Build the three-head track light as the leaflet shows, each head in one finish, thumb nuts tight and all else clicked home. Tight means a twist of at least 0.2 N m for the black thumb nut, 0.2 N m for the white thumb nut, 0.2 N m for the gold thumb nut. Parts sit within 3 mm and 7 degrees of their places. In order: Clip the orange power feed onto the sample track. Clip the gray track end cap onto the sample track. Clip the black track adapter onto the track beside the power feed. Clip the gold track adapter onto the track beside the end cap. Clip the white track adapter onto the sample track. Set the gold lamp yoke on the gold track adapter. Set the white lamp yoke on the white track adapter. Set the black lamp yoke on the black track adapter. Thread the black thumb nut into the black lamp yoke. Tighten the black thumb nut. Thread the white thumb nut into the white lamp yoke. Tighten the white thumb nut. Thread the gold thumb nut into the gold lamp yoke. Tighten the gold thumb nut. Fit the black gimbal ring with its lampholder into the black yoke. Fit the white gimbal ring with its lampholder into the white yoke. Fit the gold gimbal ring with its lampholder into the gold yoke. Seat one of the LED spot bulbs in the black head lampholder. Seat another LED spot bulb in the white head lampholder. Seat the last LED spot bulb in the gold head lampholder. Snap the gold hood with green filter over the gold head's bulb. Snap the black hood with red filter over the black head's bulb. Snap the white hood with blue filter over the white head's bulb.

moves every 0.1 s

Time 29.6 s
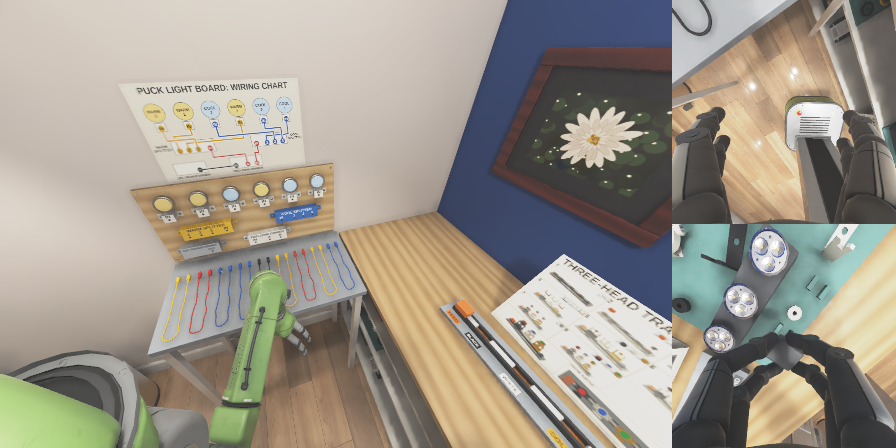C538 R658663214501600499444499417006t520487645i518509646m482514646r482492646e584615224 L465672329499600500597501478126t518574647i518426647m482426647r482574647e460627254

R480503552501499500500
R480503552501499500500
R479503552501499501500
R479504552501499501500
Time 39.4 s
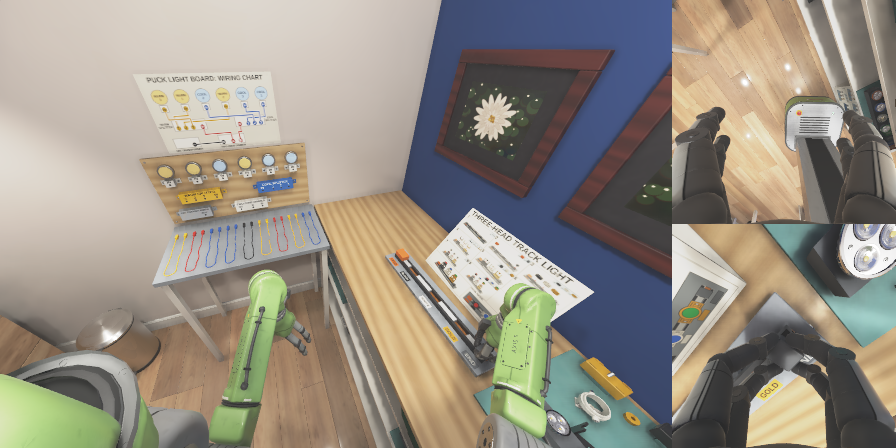C538 R619679325500600501457501410006t520488644i518510645m482515645r482492645e578627261 L466672329500600500597500478126t518574647i518426647m482426647r482574647e461627255

R499501498
R499498498
R499497498500500500500
hold
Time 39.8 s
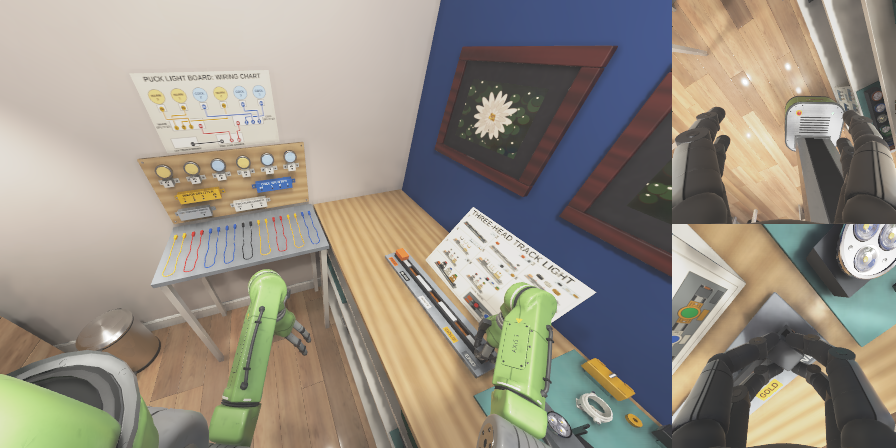C538 R617679323499600500457500410006t520488644i518510645m482515646r482492646e576627259 L465672328500600500597500478126t518574647i518426647m482426647r482574647e460626253

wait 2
R499499498t499516493i500477488m500476488r500523487
R499500498t500502499i500498499m500497499r500503499
Rt500499500i500501500m500501500r500499500
Rt500499500i500501500m500501500r500499500
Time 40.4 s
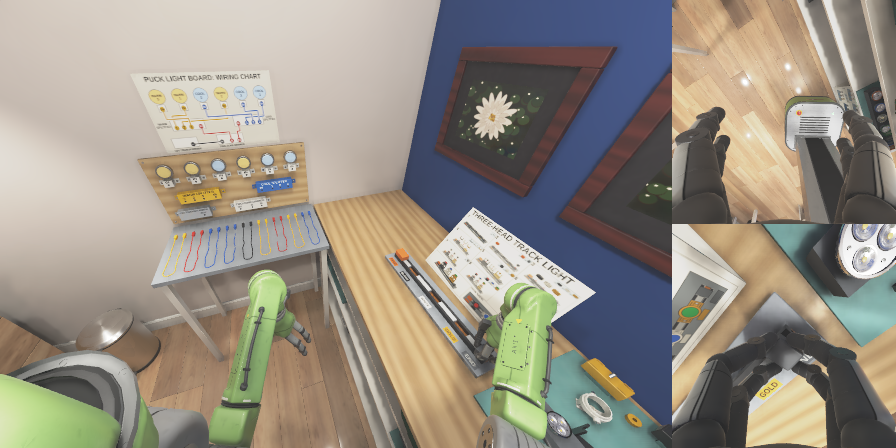C538 R618679323500600500457500410009t520486645i518511645m482516646r482490646e576627259 L466672328500600500597500478126t518574647i518426647m482426647r482574647e460626253

Rt500499500i500502500m500502500r500499500
R500499499t500499500i500502500m500502500r500499500
R500490498t499491500i500512501m500508500r500488500
R502479497t499485500i500518500m500514500r500480499
R507473494500502500500t499487500i500514500m500509500r500482499
